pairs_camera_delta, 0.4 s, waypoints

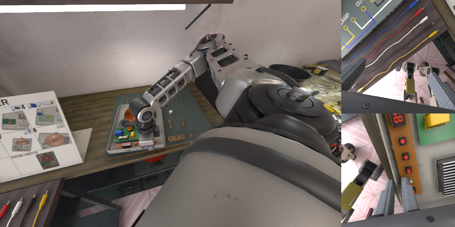R -86 137 491, 0 71 70, -13 -70 70, 14. L -468 212 83, 0 71 71, 62 -56 56, 110. Base. Head -52 45. Camera 1290, 0 -71 -71

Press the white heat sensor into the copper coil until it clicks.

R: position x=+0 y=+0 z=+2 rotation rx=-0.1 ry=+0.3 rz=+0.3 | L: position x=-1 y=+0 z=+1 rotation rx=-0.1 ry=+0.0 rz=+0.0 | base forward=+0 left=+0 turn_left=+0.0
